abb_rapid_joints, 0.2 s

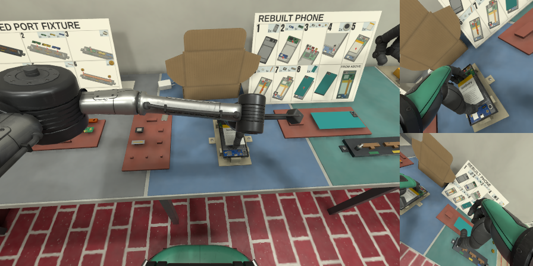R joints 134 95 -103 122 -92 76 -161, 434 -358 291, -1 0 -100, 98 17 -1, 24, tips 17 20 106, 16 73 108, 6 44 74, -10 40 66, -21 39 59. L joints 86 7 -98 95 41 -85 95, 471 -102 54, -1 2 -100, -100 -2 0, 75, tips 16 -2 125, 21 -92 126, 4 -92 125, -12 -91 122, -27 -86 110. Torso joints 232. Base. Head 0 45. Camera 140 0 495, 60 0 -80, 0 -100 0
T_ROB_R: MoveAbsJ [133.9,95.3,-103.0,122.4,-91.5,76.1,-161.4], vmax, fine, tool0;
T_ROB_R: g_MoveTo 23.6;
T_ROB_R: Set_thumb [17.0,19.8,106.3];
T_ROB_R: Set_index [16.4,73.4,107.7];
T_ROB_R: Set_middle [6.2,43.5,74.2];
T_ROB_R: Set_ring [-9.8,40.1,65.9];
T_ROB_R: Set_little [-21.1,39.0,59.3];
T_ROB_L: MoveAbsJ [86.3,7.4,-98.4,95.3,40.5,-84.7,95.2], vmax, fine, tool0;
T_ROB_L: g_MoveTo 74.7;
T_ROB_L: Set_thumb [15.8,-2.1,124.6];
T_ROB_L: Set_index [20.6,-91.8,125.6];
T_ROB_L: Set_middle [4.1,-91.8,125.4];
T_ROB_L: Set_ring [-12.2,-90.9,121.5];
T_ROB_L: Set_little [-26.6,-86.4,110.0];
Set_torso [232.0];
Set_base [0.0,0.0,0.0];
Set_head [0.0,45.0];

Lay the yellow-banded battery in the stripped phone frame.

T_ROB_R: Set_thumb [17.0,19.9,106.3];
T_ROB_R: Set_index [16.5,73.9,107.7];
T_ROB_R: Set_middle [6.2,43.5,74.3];
T_ROB_R: Set_ring [-9.9,40.0,65.6];
T_ROB_R: Set_little [-20.8,39.0,59.3];
T_ROB_L: MoveAbsJ [86.2,7.4,-98.4,95.2,40.4,-84.6,95.2], vmax, fine, tool0;
T_ROB_L: g_MoveTo 59.8;
T_ROB_L: Set_thumb [16.0,-10.9,124.8];
T_ROB_L: Set_index [20.2,-86.6,126.1];
T_ROB_L: Set_middle [4.2,-89.7,125.3];
T_ROB_L: Set_ring [-12.6,-89.9,121.7];
T_ROB_L: Set_little [-27.5,-89.0,108.7];
Set_base [0.0,0.2,0.0];
Set_head [0.0,44.9];
